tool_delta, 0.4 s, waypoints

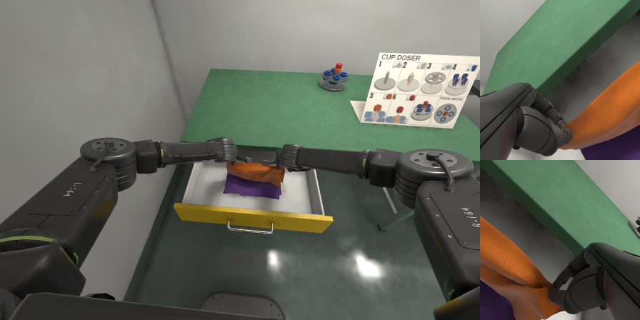R 154 602 464, 0 100 0, 9 0 100, 0, tips 13 35 103, 13 48 105, 6 38 53, -8 36 47, -18 35 43. L -28 604 488, 0 100 0, -9 0 -100, 0, tips 13 -34 103, 14 -46 104, 6 -38 52, -8 -36 47, -18 -35 43. Base. Head 5 50. Camera 1439, 0 77 64, 100 0 0

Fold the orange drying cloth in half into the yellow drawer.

R500538480500500500500t501511495i502488496m500500500r500499501l500499500 L499467479500500500500t500491496i502509497m500500500r500500500l500500500 B500500500
